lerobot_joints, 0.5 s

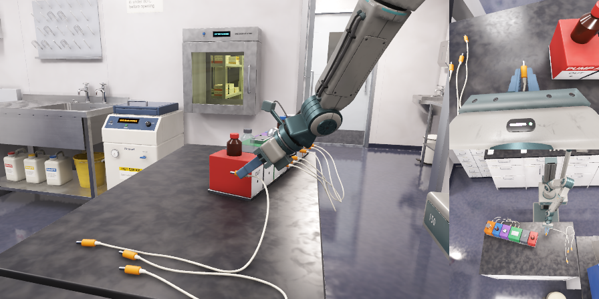R joints -37 34 -48 132 -25 -30 45, 589 -52 968, 74 -13 -66, -18 -98 0, 12. Torso joints 545. Base. Camera 450 669 1203, 24 -94 -24, -97 -25 1
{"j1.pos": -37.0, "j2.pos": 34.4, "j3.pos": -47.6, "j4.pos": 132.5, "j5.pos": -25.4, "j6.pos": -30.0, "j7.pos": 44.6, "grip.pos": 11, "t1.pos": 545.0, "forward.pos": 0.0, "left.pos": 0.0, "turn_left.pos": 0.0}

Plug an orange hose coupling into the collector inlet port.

{"j1.pos": -15.3, "j2.pos": 23.2, "j3.pos": -35.9, "j4.pos": 135.4, "j5.pos": -54.3, "j6.pos": -19.0, "j7.pos": 55.3, "grip.pos": 0, "t1.pos": 544.5, "forward.pos": 0.0, "left.pos": 0.0, "turn_left.pos": 0.0}
